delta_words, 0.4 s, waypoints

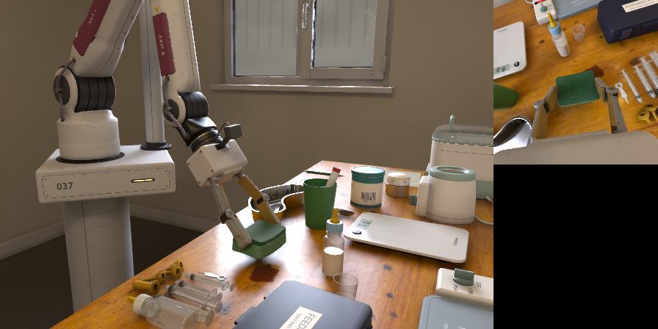R 21 280 677, 52 77 -38, -60 1 -80, 84. Camera 333, 0 23 97, 100 0 0

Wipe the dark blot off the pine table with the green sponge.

R left 36 down 21 near 17 cw 4 close 1
